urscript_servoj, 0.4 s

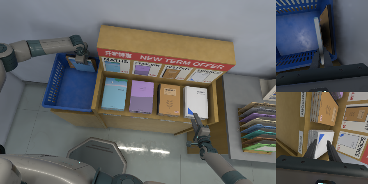R joints 37 86 -96 97 95 25 77, 493 -600 217, 82 14 -56, 55 8 83, 40. L joints 72 24 -99 69 74 -65 -32, 717 172 184, 11 2 -99, 99 12 11, 12. Torso joints 869. Base. Camera 194 -207 1248, 35 -1 -94, 21 -97 9
servoj([0.6458, 1.5001, -1.6747, 1.6890, 1.6594, 0.4300, 1.3358]) # right
rq_move(175) # right
servoj([1.2518, 0.4130, -1.7362, 1.2007, 1.2852, -1.1318, -0.5662]) # left
rq_move(232) # left
set_torso([0.869])
set_base([0.000, 0.000, 0.0000])

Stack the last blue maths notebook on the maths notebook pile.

servoj([0.5299, 1.4415, -1.7297, 1.8109, 1.4643, 0.7690, 1.3103]) # right
servoj([1.3760, 0.5351, -1.7350, 1.5602, 1.2879, -1.2664, -0.3611]) # left
rq_move(255) # left
set_base([0.000, 0.000, -0.0001])
